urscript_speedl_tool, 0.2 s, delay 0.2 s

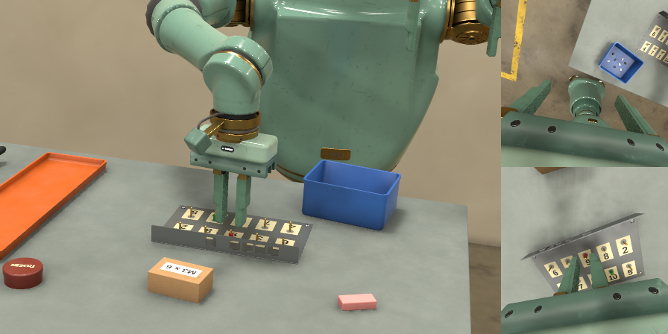R -1 480 1077, 0 100 1, -93 0 36, 18. L 316 254 1237, 0 100 0, -100 0 5, 110. Camera 522, 2 35 94, 100 -6 0

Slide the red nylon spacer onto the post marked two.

speedl(in_tool([-0.002, 0.004, 0.042, 0.00, 0.00, 0.00]), a=5) # right
rq_move(213) # right
speedl(in_tool([0.000, 0.000, 0.000, 0.00, 0.00, 0.00]), a=5) # left
rq_move(0) # left
